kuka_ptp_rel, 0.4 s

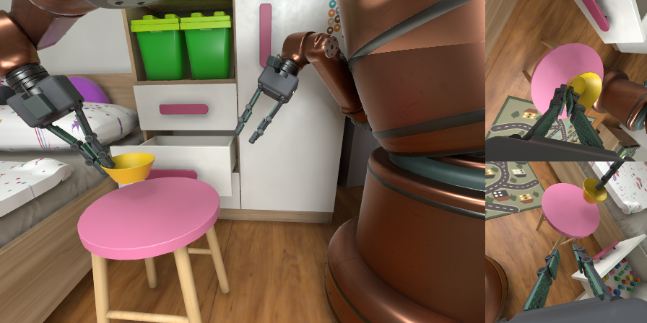R joints 42 -8 -64 116 11 -91 138, 403 300 525, 12 62 -78, 78 42 46, 34. L joints 11 80 9 82 102 -98 -31, 486 638 498, -18 -40 -90, -39 -81 44, 3. Torso joints 58. Camera -85 708 680, 73 -58 -35, -63 -78 -2

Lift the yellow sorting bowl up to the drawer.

R: PTP_REL {A1 0.27, A2 -0.24, A3 -0.01, A4 0.33, A5 -0.15, A6 -0.57, A7 0.10}
L: PTP_REL {A1 5.42, A2 -0.51, A3 -5.21, A4 12.92, A5 -0.11, A6 1.22, A7 9.55}
L: GRIP(0.5)
SET_torso({t1 -3.1})
